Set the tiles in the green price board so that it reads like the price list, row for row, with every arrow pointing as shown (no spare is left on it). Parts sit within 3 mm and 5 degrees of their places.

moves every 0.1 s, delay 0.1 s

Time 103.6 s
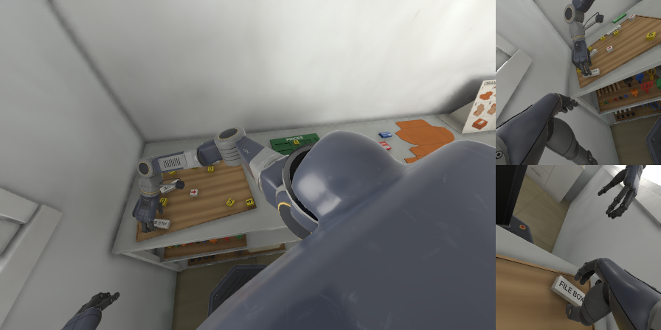C553 R411666308483599502487500401047t515516624i523578625m506577625r490540566l479539560e491590335 L421640235500600500546500411096t515512623i521394624m504394625r487393622l472396602e493625188 E453552

hold
hold
hold
hold
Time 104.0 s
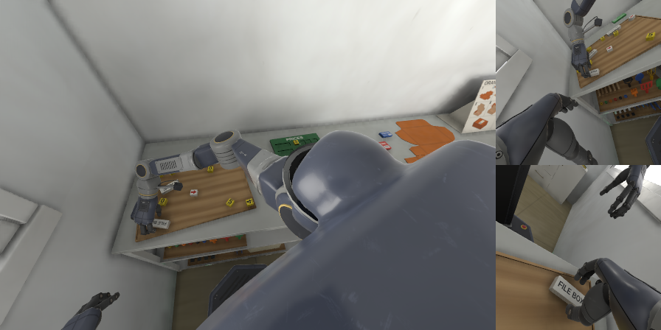C553 R410667307483598502489500401047t515516624i523578625m506577625r490540566l479539560e489590333 L421640235500600500546500411096t515512623i521394624m504394625r487393622l472396602e493625188 E453552

hold
hold
R501500500
hold
R501500500
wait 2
R502505499t500504500i500496500m500496500
R502510499t500512500i500488500m500489500
R501508499501499500500m500489500
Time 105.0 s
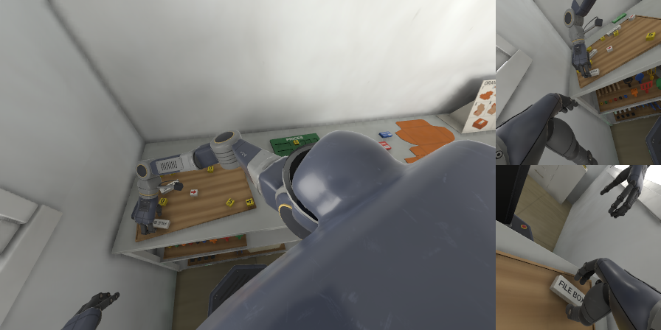C553 R410668308483598502489500401046t516517624i523578625m506577625r490540566l479539560e489591333 L421640235500600500546500411096t515512623i521394624m504394625r487393622l472396602e493625188 E453552

R501504500t500504500i500498500m500499500
R501501499500500500500t501515496i500494498m500494498r500501498l500500498
Rt502528490i499487496m500488495r500500497
R501496499t503534485i498482494m499483493r500500497l501500497
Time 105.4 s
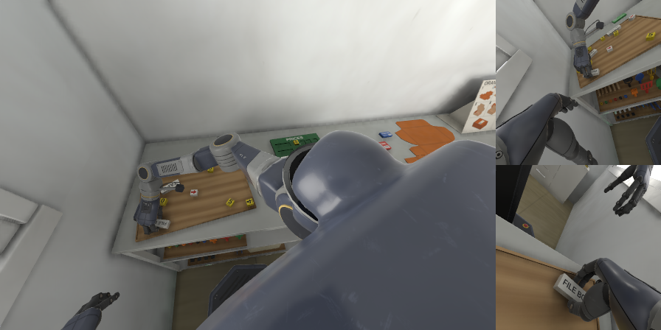C553 R410671308483598502489500401028t516527624i523569625m506569625r490540566l479539559e489592332 L421640235500600500546500411096t515512623i521394624m504394625r487393622l472396602e493625188 E453552

R501492500t503532486m499483493r500500497
R501487500i498481494m499482493r500500497l501501497
R503483501500501500500t503530487i498482494r500500497
R513481510500507500500t503528489i498483495m500484494r500500497l500500498
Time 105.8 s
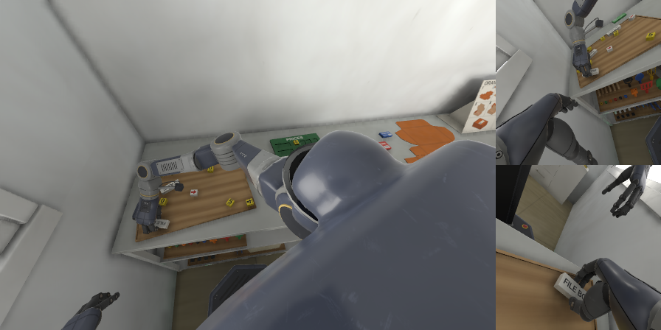C553 R410668308483598502489500401024t515530623i523568625m506568625r490540562l479540556e490591333 L421640235500600500546500411096t515512623i521394624m504394625r487393622l472396602e493625188 E453552

R527483521500515500500t503526491i498485496m500486495r500500497l500500498e540491527
R539488529500521500500t502523492i499487496m500487495l500500498e556492529
R545492533500524500500t502520493i499488497m499489496r500501498l500501498e564492525
R547494535500526500500t502518495i499490498m499490497e566495517
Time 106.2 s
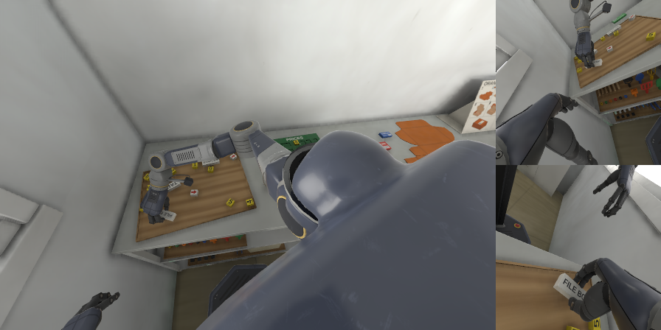C553 R420662316484598506470501405024t516529624i524568625m507568625r490540558l479540553e506588343 L421640235500600500546500411096t515512623i521394624m504394625r487393622l472396602e494625188 E453552

R547495535500526500500t501517495i499491498m499491497l500501499e565493510
R546495535499526500500r499501499l500501499e562490504
R546496535499526500500t501516495i499492498m500492497e558489499
R546498536500526499500t502517495r499501499e555488495
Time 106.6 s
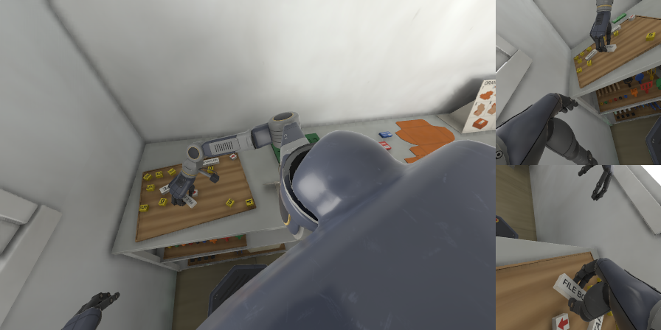C553 R440659331487598511435500424025t515528624i524568625m506568625r490541557l478541552e534584348 L421640235500600500546500411096t515512623i521394624m504394625r487393622l472396602e493625188 E453552

R546498536500526499500t502519494i498490497m500491496r500502499e551488491
R546498535500526500500t502521493m499490496e546487488
R546498535501526500500i499489497
R546498536501526499500t502522493i499489497m499489497
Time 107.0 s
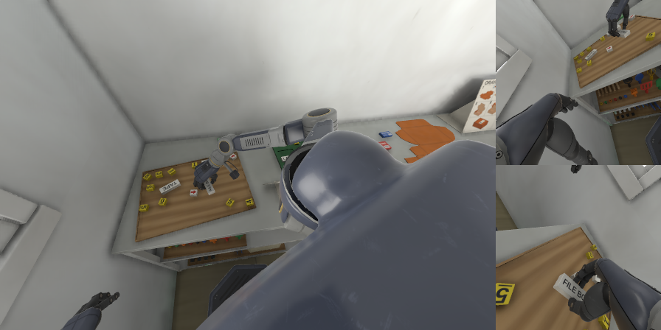C553 R461658348492599515411500455025t516528624i523568625m506567624r490543556l478542551e557579344 L421640235500600500546500411096t515512623i521394624m504394625r487393622l472396602e493625188 E453552

R545499536500526499500t502523492i499488497m500489496e533486484
R545500535500526500500e528484485
R546499536500526500500
R546499536500526500500t502522493i499489497
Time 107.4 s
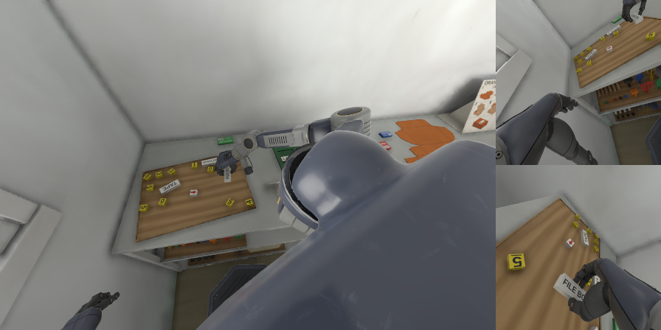C553 R481659364499599517400500493025t516528624i524567625m506567625r490543556l478542551e573573337 L420640235500600500546500411096t515512623i521394624m504394625r487393622l472396602e492625188 E453552

R545500536500527499500t502521493m499490496e516485489
R546500536501527499500t502520494i499490497e511482493
R546500536501526500500e509487493
R545500536500526500500t501519495m500491497e508493493
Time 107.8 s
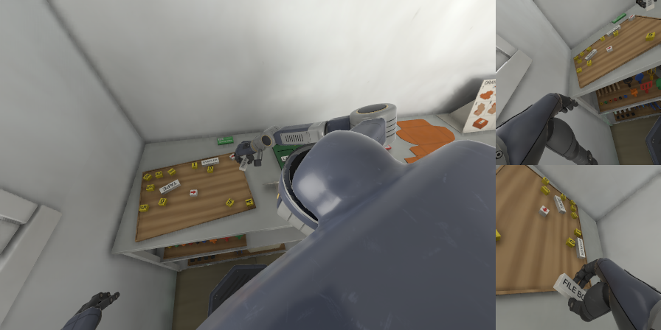C553 R501659380506599516406500533025t516528624i524567625m506567625r490543556l478542551e580567332 L420640236500600500546500411096t515512623i521394624m504394625r487393622l472396602e492625188 E453552

R545500536500526499500i499491498e506498494
R546501536500526499500t501519494e505501495
R546501536501526500500t501518494m500492497e503506496 Le500500500
R546502536501526500500t501517495i499492498e501509498
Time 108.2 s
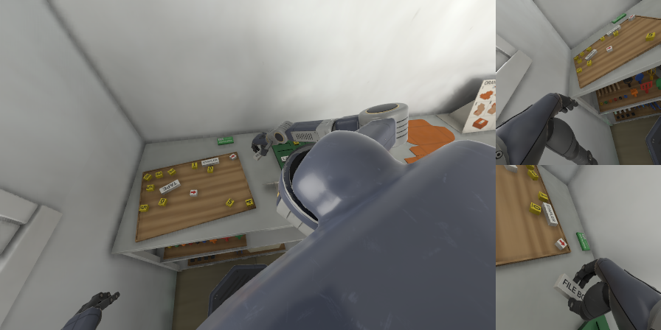C553 R521659396512599512426501567025t516528624i524568625m506567625r490543556l478542551e583566329 L420640235500600500546500411096t515512623i521394624m504394625r487393622l472396602e492625188 E453552

R546503536500527500500t501516495e498511500
R544505536500526500500t501517495e493513505
R542505534501525499500e490512508
R535508527501520499500e489512508
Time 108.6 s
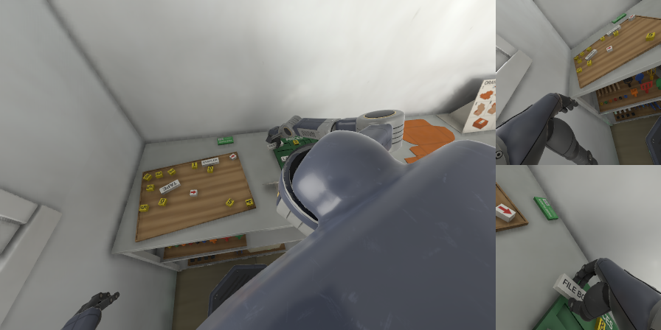C553 R542661412515599506457501590025t516528624i524568625m506567625r490543556l478542551e582570329 L420640235500600500546500411096t515512623i521394624m504394625r487393622l472396602e492625188 E453552

R525509519500514500500
R512510510500508500500
R503509503
R500506499
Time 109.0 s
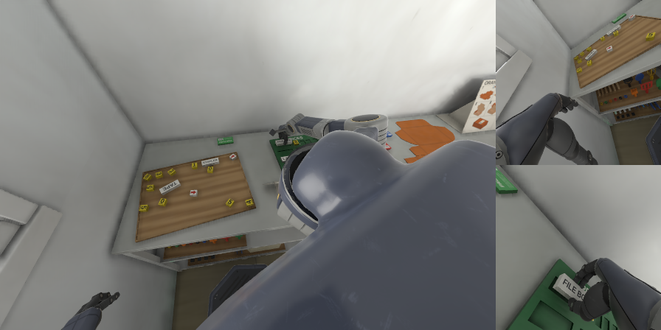C553 R553666421517599503479501598025t516528624i524568625m506567625r490543556l478542551e578575332 L420640235500600500546500411096t515512623i521394624m504394625r487393622l472396602e492625188 E453552

R500503498
hold
hold
hold
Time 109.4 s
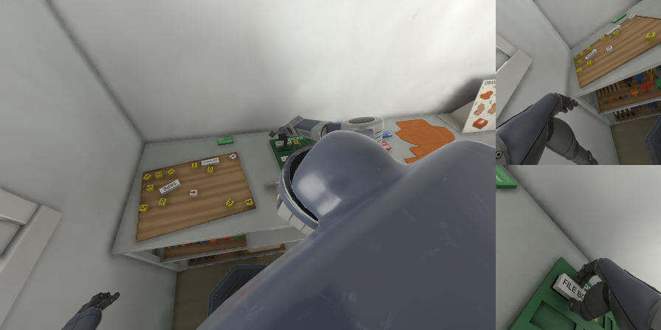C553 R554668421517598503479501598025t516528624i524568625m506567625r490543556l478542551e577577332 L420640235500600500546500411096t515512623i521394624m504394625r487393622l472396602e492625188 E453552

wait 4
R499498498
hold
hold
hold
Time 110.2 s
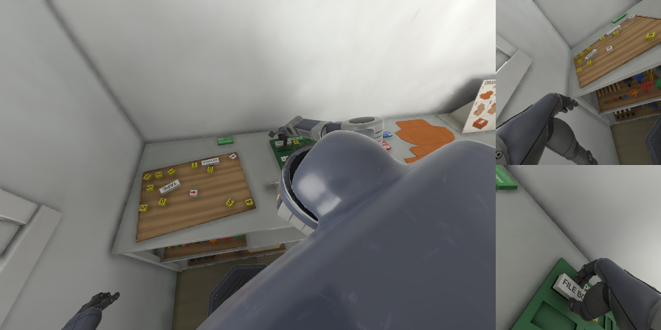C553 R553668421517598503479501598025t516528624i524568625m506567625r490543556l478542551e577577332 L420640235500600500546500411096t515512623i521394624m504394625r487393622l472396602e492625188 E453552

R499501499
R499503498
R499504498
R500504499
R500504499
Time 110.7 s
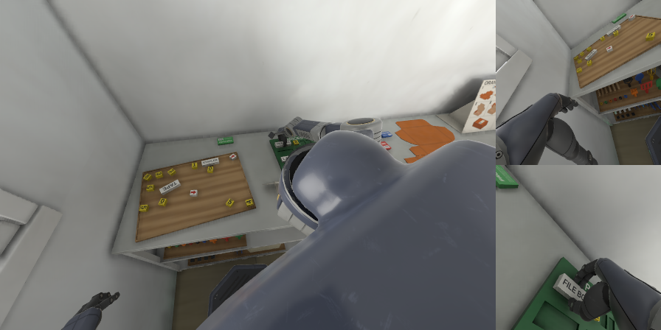C553 R553669420517599503479501598025t516528624i524568625m506567625r490543556l478542551e577578332 L420640235500600500546500411096t515512623i521394624m504394625r487393622l472396602e492625188 E453552

R500503499
hold
Rt502518495i498491498
hold
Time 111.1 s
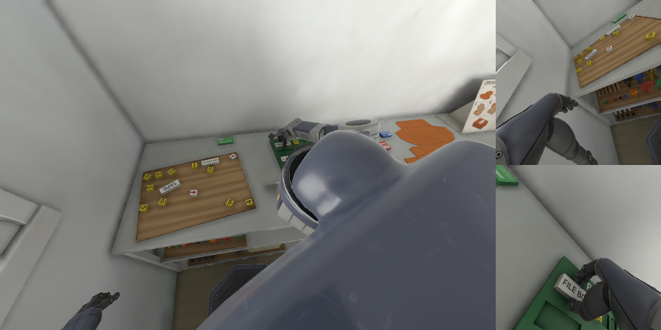C553 R553671421517599503479500598025t516528624i524567625m506567625r490543556l478542551e576579332 L420640235500600500546500411096t515512623i521394624m504394625r487393622l472396602e492625188 E453552

hold
Rt502514496i499493498m500493498
Rt501505499i500498499m500498499
Rt500499500i500501500m500501500
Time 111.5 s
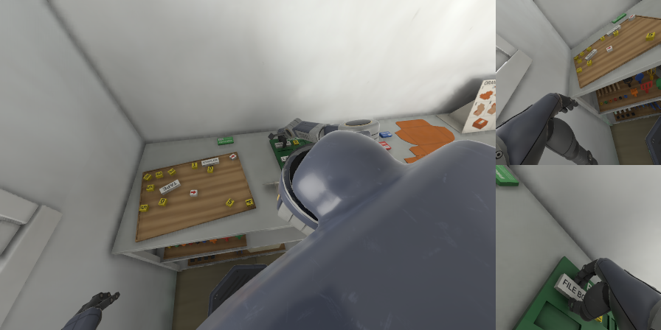C553 R553671421517599503479500598025t516527624i523567625m507567625r490543556l478542551e576579332 L420640235500600500546500411096t515512623i521394624m504394625r487393622l472396602e492625188 E453552

R500499498t500498500i500502500m500502500
R500497498t500497500i500504500m500503500
R499494498t500496500i500505500m500504500
R496485497500499500500t500491500i500509500m500509500r500498504l501498502
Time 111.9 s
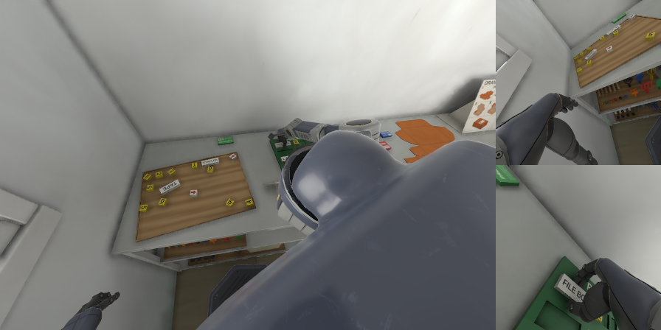C553 R553671420517599503479501598031t515524624i523571625m507570625r490543556l478542551e577579332 L420640235500600500546500411096t515512623i521394624m504394625r487393622l472396602e492625188 E453552

R490477493500497500500i501506500m500507500r500499503l500498505e508483498
R474478483500493501500r500498507l500499504e509482497
R459484474500490501500r500500504l500499503e508487495
R451489469500488501500t500499500r500500504l500500502e504492498
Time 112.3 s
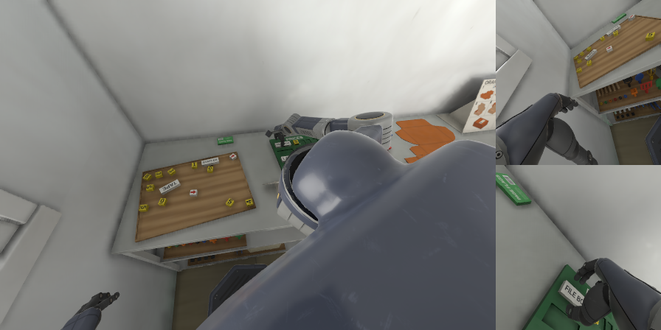C553 R544662416516599504472500596046t515516624i524577625m507578625r490541561l478540555e580573331 L420640235500600500546500411096t515512623i521394624m504394625r487393622l472396602e492625188 E453552

R448493468499487502500r500500502e501499499
R449495468499487502500r500500502l501500502e499501501
R449495469499487502500l501500502
R449497468499487502500r500500502
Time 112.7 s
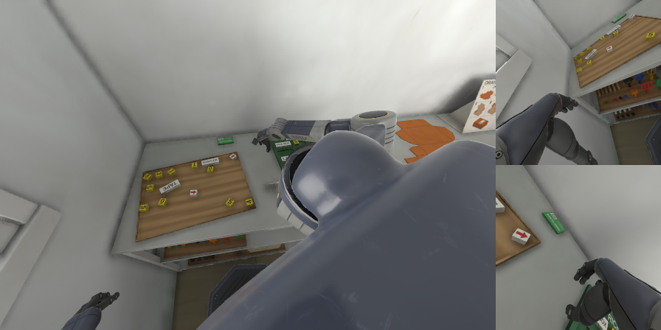C553 R522659403513599506454500589047t515516624i524577625m507578625r490541564l479539558e581571330 L420640235500600500546500411096t515512623i521394624m504394625r487393622l472396602e492625188 E453552

R448497468499487502500r500499501l500500502
R448498468499487501500r500499501e486505511
R448498469499486501500e483504513
R449499468499487501500e481506513
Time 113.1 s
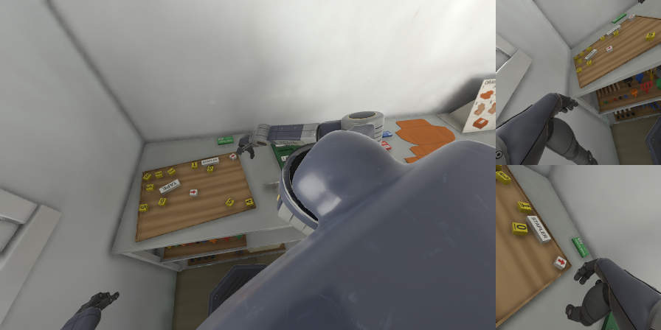C553 R499658390510599507437500578047t515516624i524577625m507578625r490540566l479539560e577574334 L420640235500600500546500411096t515512623i521394624m504394625r487393622l472396602e492625188 E453552

R449499468499487502500e477508514
R449499468499487502500e474507515
R449500468499487501500
R449500468499487501500
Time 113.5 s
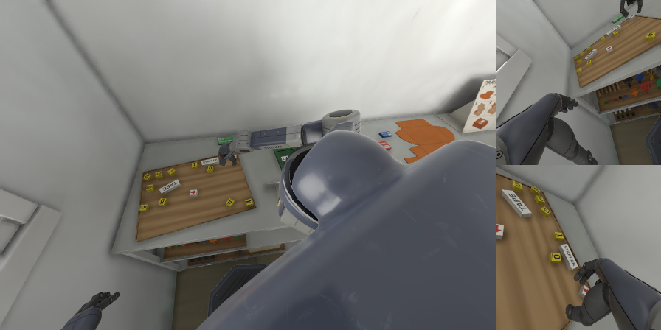C553 R477659376506600507423500564047t515516624i524577625m507578625r490540566l479539560e567577340 L420640235500600500546500411096t515512623i521394624m504394625r487393622l472396602e492625188 E453552

R448500468499487501500
R448500469498487501500e461504514
R449501469498487501500e458501513
R449501469499487501500e457502510
